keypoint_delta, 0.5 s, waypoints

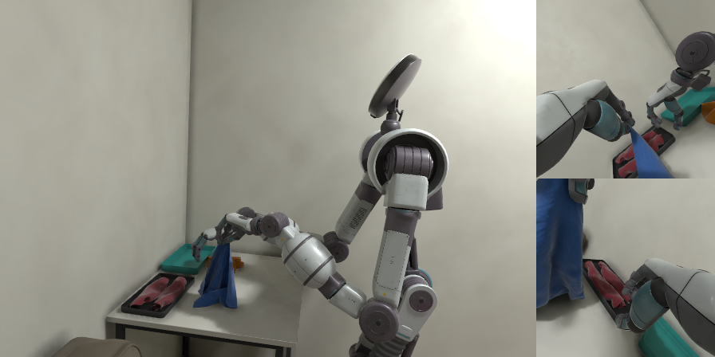R -234 580 1495, -29 95 -13, -87 -32 -38, 44, tips 21 26 153, 30 90 155, 6 91 155. L -146 446 1354, -53 80 28, 70 60 -37, 0, tips 20 -54 152, 35 -61 155, 5 -59 154. Base. Camera 704, 1 14 99, 100 -6 0

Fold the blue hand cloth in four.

R500500500496499498504502502t500501500i500499500m500500500 L530438493500503492499503491t504480491i494516493m501506496 B500500500
